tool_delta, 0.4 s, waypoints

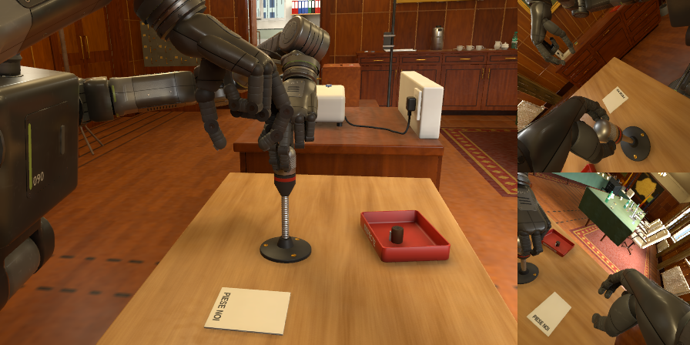R -22 114 492, 0 100 0, 100 0 0, 36, tips 15 21 124, 24 72 125, 6 72 125, -10 41 66, -22 39 59. L 40 212 733, 0 100 0, 27 0 96, 35, tips 16 -22 124, 24 -72 125, 6 -72 126, -10 -43 56, -22 -42 51. Base. Camera 1187, -1 30 95, 100 3 0

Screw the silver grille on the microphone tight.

R500500500500500500501t500500500m500500500r500500500l501500500 L499500500500500469505t499503500i500499500m500498500r500503504l500501503 B500500500
